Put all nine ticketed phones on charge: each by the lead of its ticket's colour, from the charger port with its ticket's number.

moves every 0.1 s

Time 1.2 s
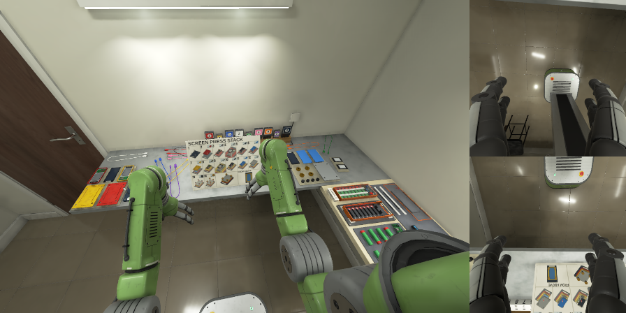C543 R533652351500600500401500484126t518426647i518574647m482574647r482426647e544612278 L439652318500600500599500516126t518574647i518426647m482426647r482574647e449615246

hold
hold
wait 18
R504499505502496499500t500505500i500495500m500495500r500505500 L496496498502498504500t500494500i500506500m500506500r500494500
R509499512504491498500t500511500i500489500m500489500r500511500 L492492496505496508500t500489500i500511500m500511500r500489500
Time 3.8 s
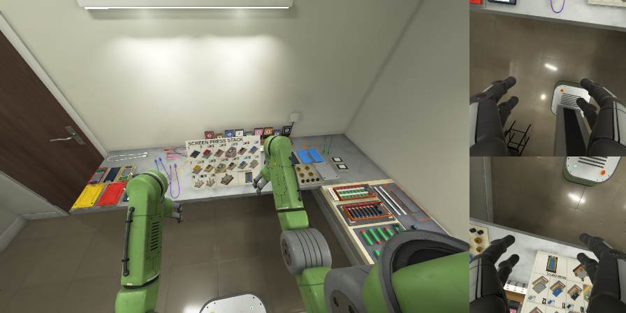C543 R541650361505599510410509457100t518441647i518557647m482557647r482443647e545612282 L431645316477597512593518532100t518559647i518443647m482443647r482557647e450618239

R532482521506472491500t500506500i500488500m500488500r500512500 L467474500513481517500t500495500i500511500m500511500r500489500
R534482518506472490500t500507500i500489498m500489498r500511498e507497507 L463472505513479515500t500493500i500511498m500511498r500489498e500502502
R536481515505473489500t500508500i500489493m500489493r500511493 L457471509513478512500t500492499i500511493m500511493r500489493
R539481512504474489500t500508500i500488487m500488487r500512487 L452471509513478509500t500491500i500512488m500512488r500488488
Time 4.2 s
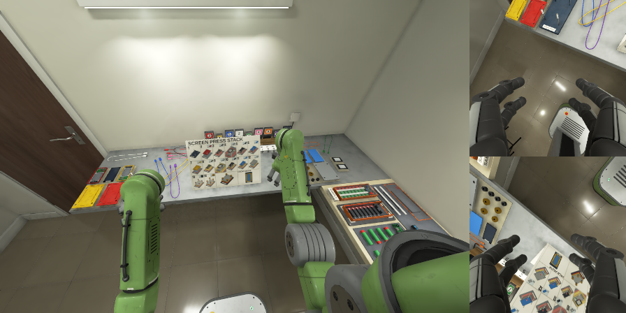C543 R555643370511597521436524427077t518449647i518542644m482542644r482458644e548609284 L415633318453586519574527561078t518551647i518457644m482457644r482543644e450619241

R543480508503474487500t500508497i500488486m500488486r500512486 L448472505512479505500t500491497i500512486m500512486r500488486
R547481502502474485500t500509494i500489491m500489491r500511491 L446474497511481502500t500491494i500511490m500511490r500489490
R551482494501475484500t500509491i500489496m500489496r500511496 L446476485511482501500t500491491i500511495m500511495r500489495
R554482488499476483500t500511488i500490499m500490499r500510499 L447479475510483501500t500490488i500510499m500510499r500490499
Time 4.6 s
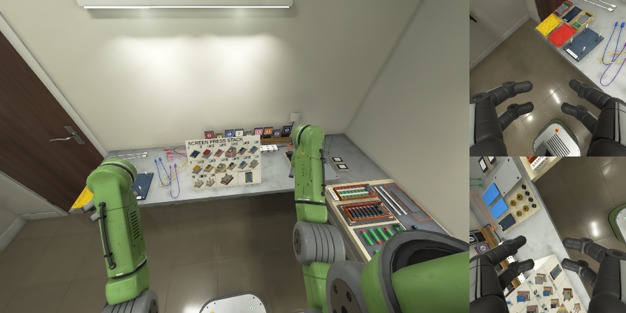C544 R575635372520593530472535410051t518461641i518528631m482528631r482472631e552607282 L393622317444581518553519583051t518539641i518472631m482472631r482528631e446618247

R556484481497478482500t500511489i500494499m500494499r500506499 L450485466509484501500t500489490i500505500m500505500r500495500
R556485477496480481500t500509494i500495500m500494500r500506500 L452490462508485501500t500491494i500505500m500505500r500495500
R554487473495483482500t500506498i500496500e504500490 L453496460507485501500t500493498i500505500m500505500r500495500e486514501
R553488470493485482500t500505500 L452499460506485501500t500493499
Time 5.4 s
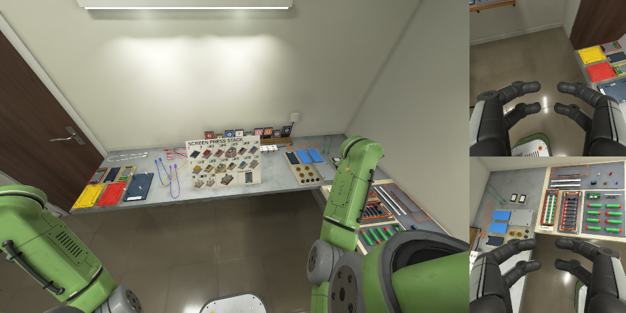C543 R619624350548582531532516407023t518479630i518517630m482517630r482483630e558610270 L352619290437577508514502599022t518520631i518482631m482482631r482518631e433624249

R537487463490493486500t500503500i500496499m500497499r500503499 L470501489502495501500t500496497i500508496m500508496r500492496
R529490468492495489500t500501502i500503502m500504502r500496502 L479500493t500499500i500499500m500499500r500501500
R521493475495497494500t500501501m500503501r500497501 L489500496i500497501m500497501r500503501
R514495481
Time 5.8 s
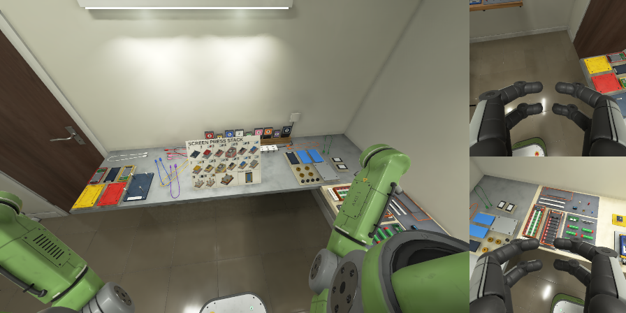C543 R632619337558577527541500409019t518481631i518517630m482517630r482483630e559612266 L342619287436577506510500600018t518518630i518484630m482484630r482516630e428624251

R506497490
R502499496
hold
R500500499
hold
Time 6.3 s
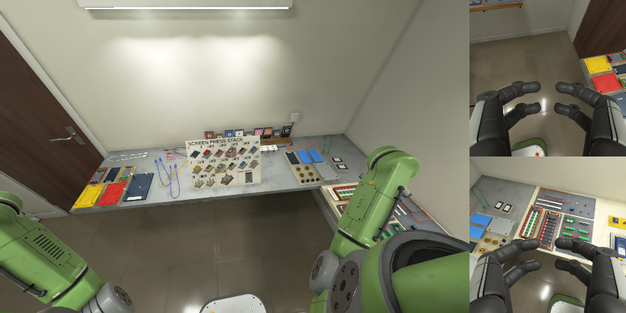C543 R634619334558577526541500409020t518482631i518518631m482518630r482482630e559612265 L342619287436577506510500600020t518518631i518482630m482482630r482518630e428624250

hold
L501499498
R501499498 L501499497
Re509524512
Re509524512
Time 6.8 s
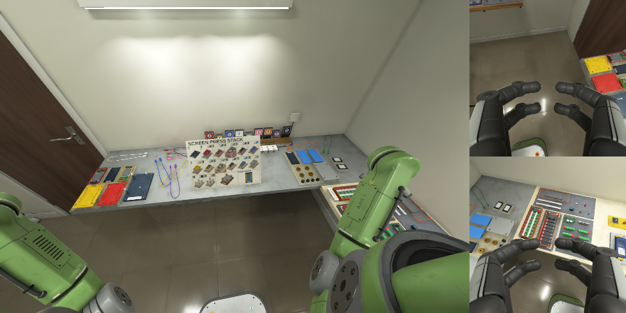C543 R634619334558577526541500409020t518482631i518518631m482518630r482482630e559612265 L343619287436577506510500600020t518518631i518482630m482482630r482518630e428624250

Re509524512
Re509524512
R500500498
hold
B502499500
B506495500
B513490500
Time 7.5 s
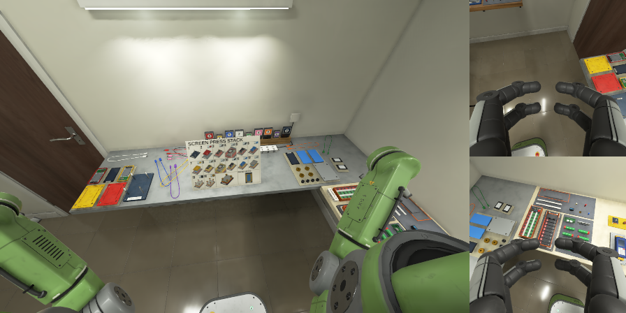C543 R634619334558577526541500409020t518482631i518518631m482518630r482482630e560612266 L343619287436577506510500600020t518518631i518482630m482482630r482518630e428624251

B521484500
B529478500
R503503505 B535473500
B541469500
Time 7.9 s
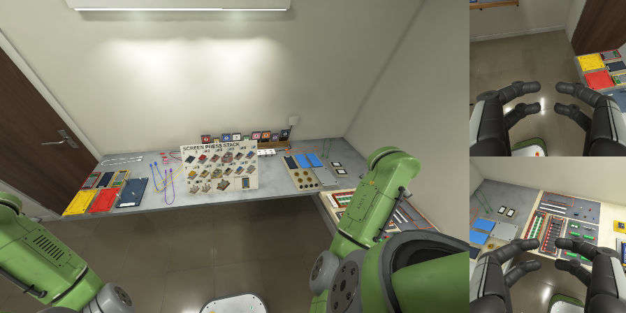C543 R635618335559577527541500409020t518482631i518518631m482518630r482482630e560612267 L343619287436577507510500600020t518518631i518482630m482482630r482518630e429624252

B546465500
B551462500
B553459500
B556457500
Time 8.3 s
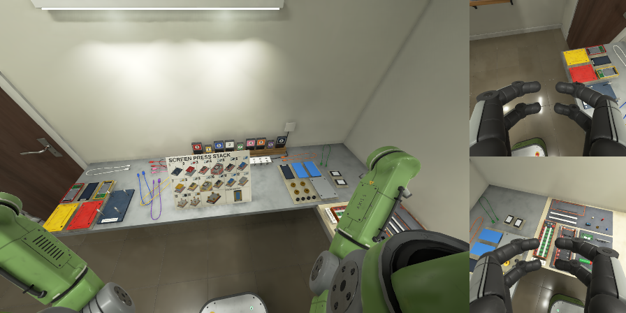C543 R634619334558577526541500409020t518482631i518518631m482518630r482482630e561612269 L343619287436577506510500600020t518518631i518482630m482482630r482518630e430624254

B558456501
B559456501
B559455500
B558456500
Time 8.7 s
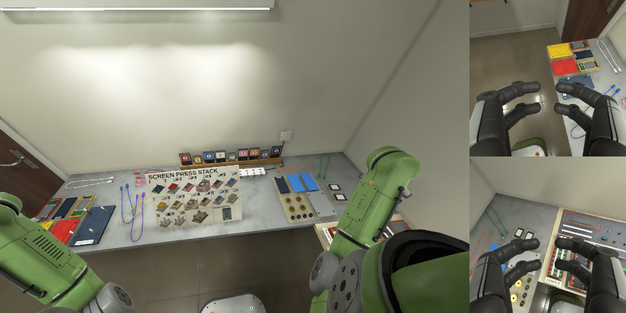C543 R634619334558577526541500409020t518482631i518518631m482518630r482482630e559612265 L343619287436577506510500600020t518518631i518482630m482482630r482518630e428624250

B556458500
L500499498 B552460500
B548463500
B544467500
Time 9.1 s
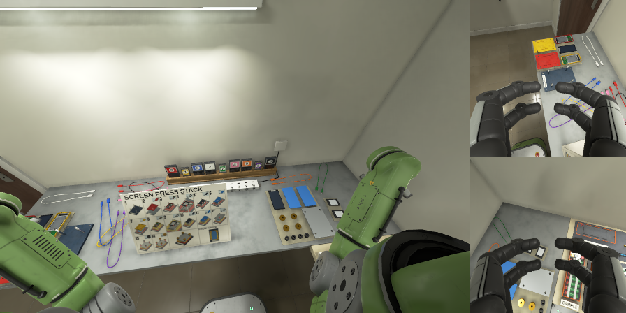C544 R634619334558577526541500409020t518482631i518518631m482518630r482482630e559612264 L342619286436577506510500600020t518518631i518482630m482482630r482518630e428624249

B539471500
B532475500
B525481500
B518486500
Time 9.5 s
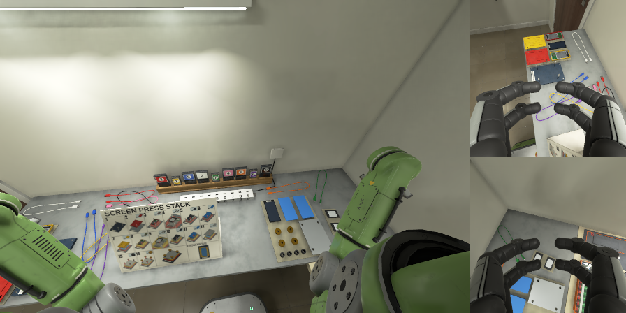C544 R634619333558577526541500409020t518482631i518518631m482518630r482482630e558612263 L342619286436576506510500600020t518518631i518482630m482482630r482518630e427624249

B511492500
hold
hold
hold
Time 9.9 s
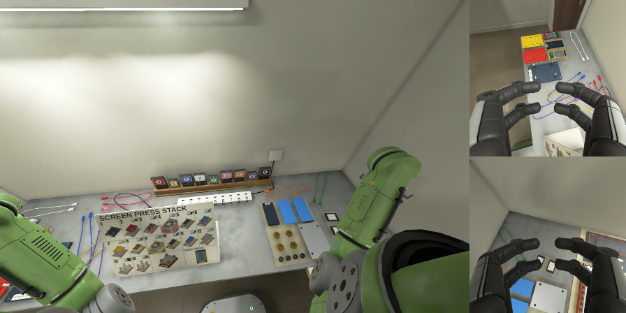C544 R634619333558577526541500409020t518482631i518518631m482518630r482482630e559612264 L342619286436576506510500600020t518518631i518482630m482482630r482518630e428624249

hold
hold
hold
hold
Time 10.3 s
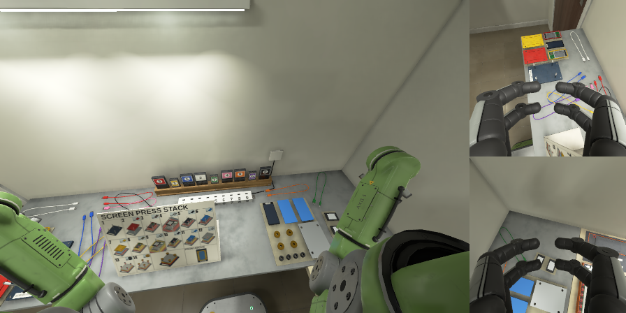C543 R634619334558577526541500409020t518482631i518518631m482518630r482482630e559612265 L343619287436577506510500600020t518518631i518482630m482482630r482518630e428624250

hold
hold
hold
R492503504501501503500t500502500i500499500m500499500r500501500
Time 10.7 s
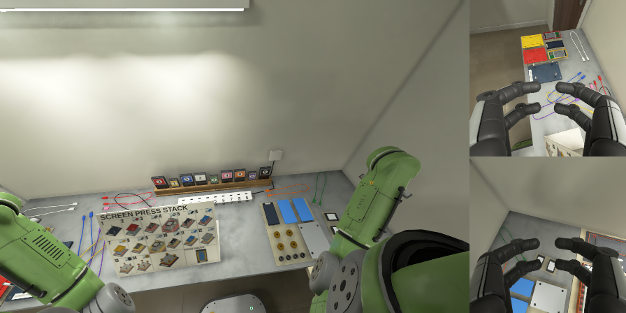C543 R634619334558577526541500409020t518482631i518518631m482518630r482482630e559612265 L343619287436577506510500600020t518518631i518482630m482482630r482518630e428624250

R484508511502501506500t500503499i500497499m500498499r500502499e502507507 Le500499500
R474514520504501509500t500505498i500494497m500494498r500506498
R466517526505502512500t500501500i500499500m500499500r500501500
R458519530505502514500t500499501i500501501
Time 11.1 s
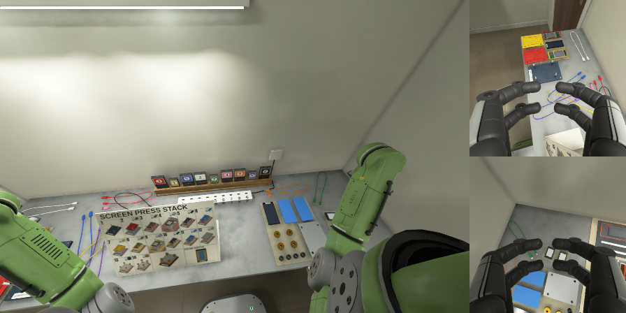C543 R624623342550582529539509408012t518486630i518514629m482514629r482486629e559613268 L343618287436577506510500600020t518518631i518482630m482482630r482518630e428623250

R454521531504501515500t500498501
R453522532503501515500
R453523532502501515500
R453522532501502515500
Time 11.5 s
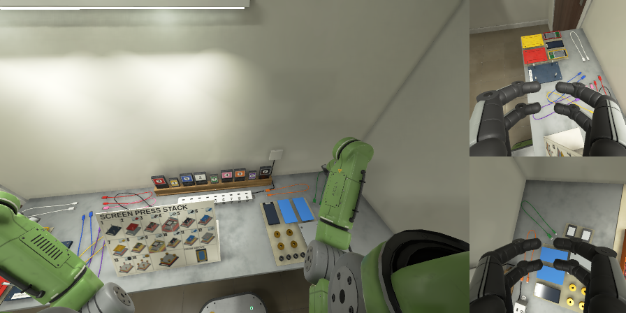C543 R604633355533589531533520408016t518484631i518516631m482516630r482484630e558614274 L343618287436577506510500600020t518518631i518482630m482482630r482518630e428623250

R452522532500502515500
R452522531498502514500
R452523530497502513500
R452525528495503512500
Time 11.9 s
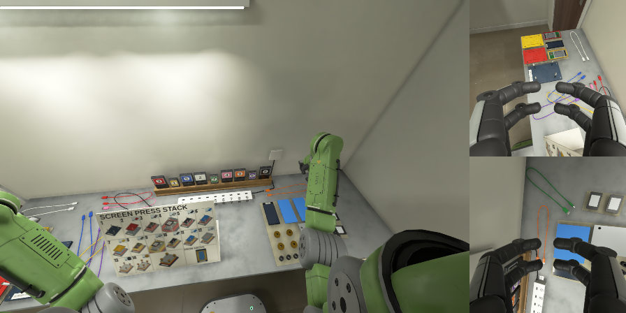C543 R583642368516595527526522406016t518484631i518516631m482516630r482484630e556614283 L343618287436577506510500600020t518518631i518482630m482482630r482518630e428623250

R453530526494503511500
R458537523492504509500
R464545518491504508500
R473552513490504506500
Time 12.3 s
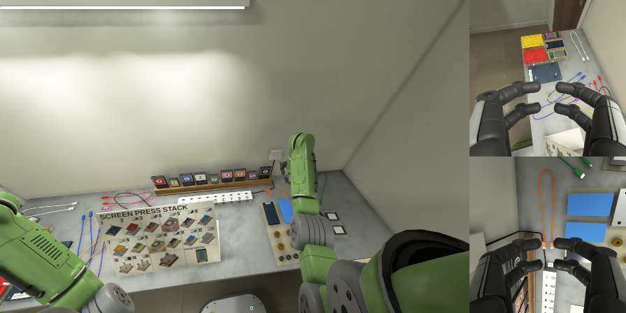C543 R567655377506598517519515403016t518484631i518516631m482516630r482484630e554615294 L343618287436577506510500600020t518518631i518482630m482482630r482518630e428623250

R481557508490504505500
R490553505491503503500
R497544502493503502500
R501532500
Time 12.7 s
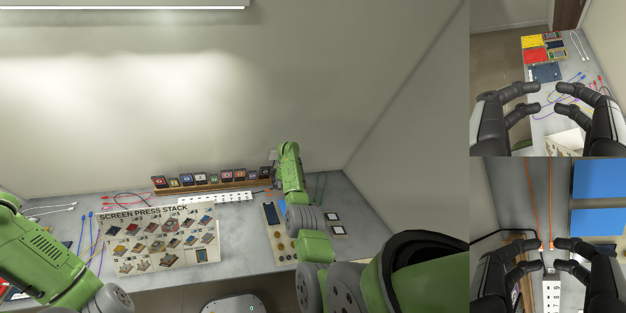C543 R559679380501600500513500401016t518484631i518516631m482516630r482484630e553617302 L343618287436577506510500600020t518518631i518482630m482482630r482518630e428623250

R501522499
R501511499
R501503499
hold
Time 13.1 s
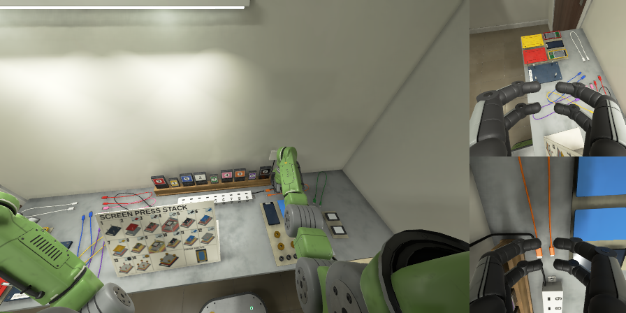C543 R559685380500600500512500401016t518484631i518516631m482516630r482484630e553619303 L343618287436577506510500600020t518518631i518482630m482482630r482518630e428623250

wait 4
R501499499
hold
hold
hold
R500506497500499500500t500502500i500498500m500499500r500501500
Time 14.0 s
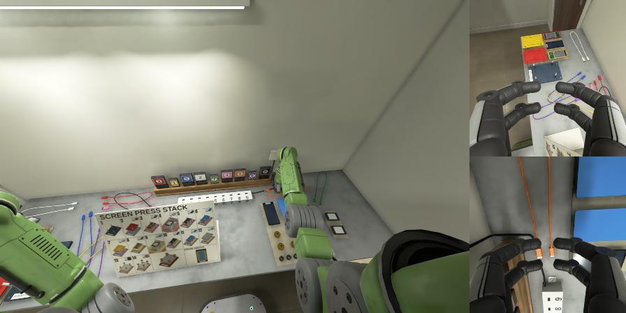C543 R560685380500600500512500401016t518484631i518516631m482516630r482484630e553619303 L343618287436577506510500600020t518518631i518482630m482482630r482518630e428623250

R500513495500497500500t500505498i500494497m500495498r500505498
R499520493500496500500t500502499i500498499m500498499r500502499
R499521494500496501500t500500501i500500501m500500501r500500501
R499520495500497501500t500498501
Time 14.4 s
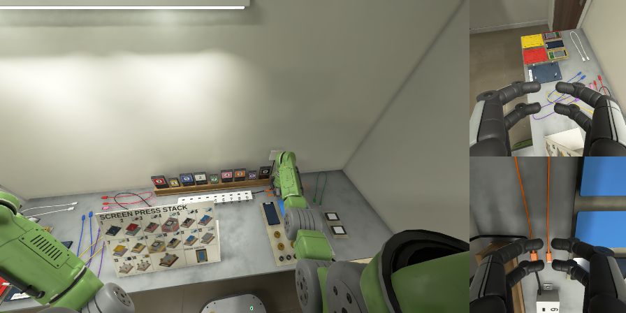C543 R559692378500600500517500401011t518487630i518513630m482514629r482486629e553622301 L343618287436577506510500600020t518518631i518482630m482482630r482518630e428623250

R500516497500497500500
R500515498i500501500
R500513499
R500510498
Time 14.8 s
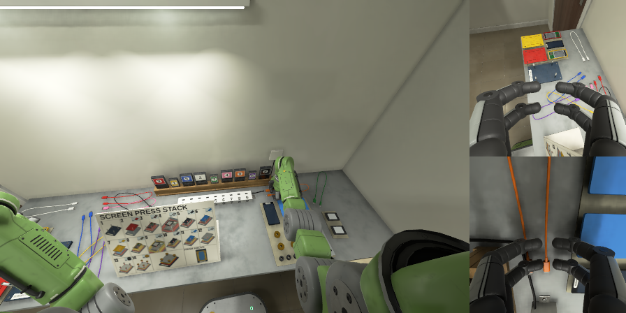C543 R559699377500600500519500402013t518485630i518514631m482515631r482486631e553623302 L343618287436577506510500600020t518518631i518482630m482482630r482518630e428623250

R501507498
R501505499
R500506499
R500506499
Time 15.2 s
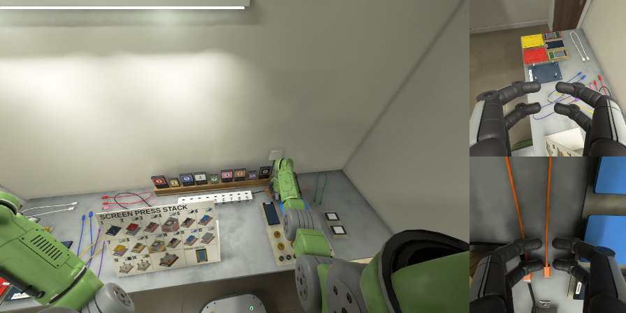C543 R559701378500600500519500402013t518485630i518514630m482515631r482486630e553624302 L343618287436577506510500600020t518518631i518482630m482482630r482518630e428623250

R500507497
R500507497
hold
Rt500500501i500501501m500500501r500499501
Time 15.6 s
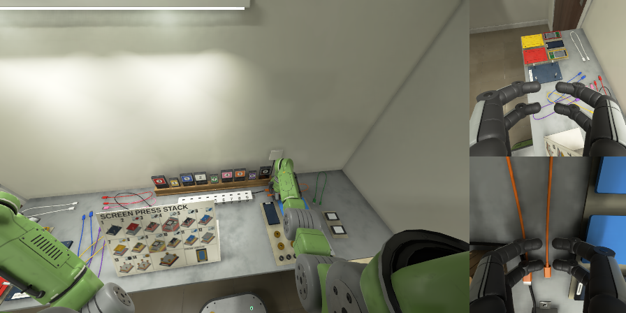C543 R560701379500600501519501402013t518485630i518514630m482514630r482486630e553624303 L343618287436577506510500600020t518518631i518482630m482482630r482518630e428623251

hold
hold
R500503497t500500501
R500498497i500501502r500499502
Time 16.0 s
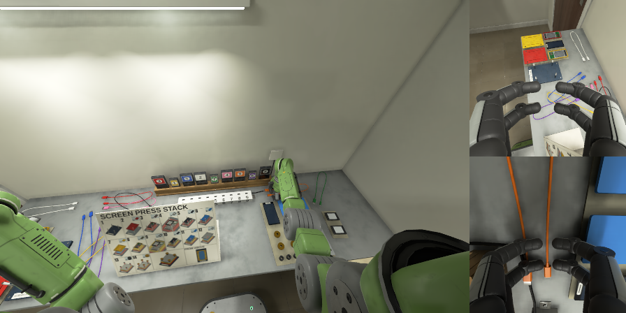C543 R559701378500600501519501402012t518486630i518514630m482514630r482486630e553624303 L343618287436577506510500600020t518518631i518482630m482482630r482518630e428623250

R500497498
R501497500i500501501
R501500500
R501503499i500500499
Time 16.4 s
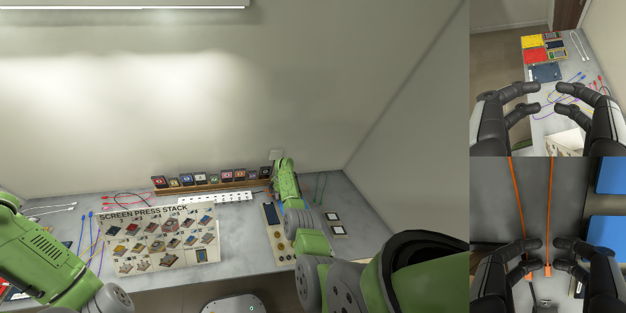C543 R559700378500600500519500402014t518486631i518515632m482515631r482485632e553624302 L343618287436577506510500600020t518518631i518482630m482482630r482518630e428623250

Ri500499499r500500499
R500503498
hold
Rt500501500i500499500m500499500r500501500
Rt500505500i500495500m500495500r500505500
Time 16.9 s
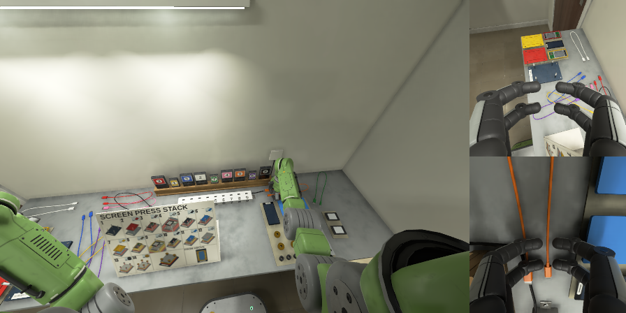C543 R560701378500600500519500402013t518486631i518514631m482514631r482486631e553624303 L343618287436577506510500600020t518518631i518482630m482482630r482518630e428623250

hold
Rt500504500i500495500m500495500r500505500
Rt500504500i500495500m500495500r500505500
Ri500495500m500495500r500505500
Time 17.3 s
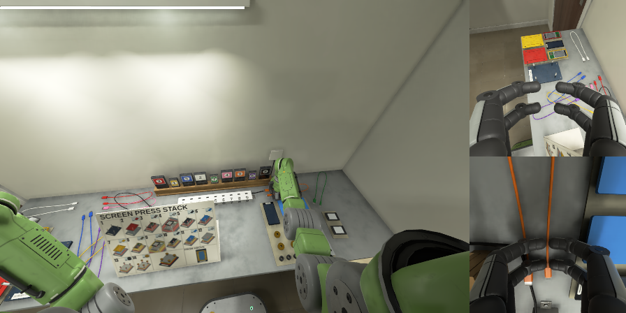C543 R560701378500600500519500402001t518492631i518509630m482509630r482491630e553624302 L343618287436577506510500600020t518518631i518482630m482482630r482518630e428623250

Rt500504500i500495500m500495500r500505500
Rt500504500i500495500m500501500r500499500
Rt500505499i500494499
Rt500504497i500493496m500493496r500507496
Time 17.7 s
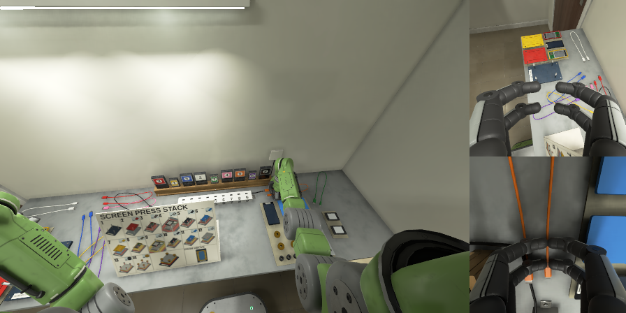C543 R560700379500600501519501402000t518493632i518507632m482508631r482491631e553624303 L343618287436577506510500600020t518518631i518482630m482482630r482518630e428623250

hold
hold
Ri500492495m500493496r500507496
Rt500505496m500492496r500508496
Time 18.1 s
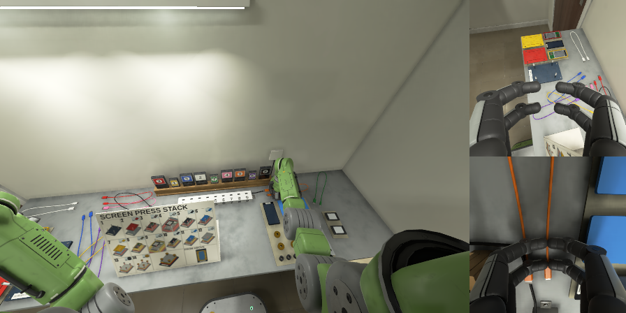C543 R559701378500600500519500402000t518493631i518507631m482507630r482492630e553624303 L343618287436577506510500600020t518518631i518482630m482482630r482518630e428623250

Rt500506496i500491494m500491495r500509495
Ri500490494m500490495r500510495
Rt500507495i500489493m500489494r500511494
R500501498
R500499498t500508495i500488492m500488493r500512493
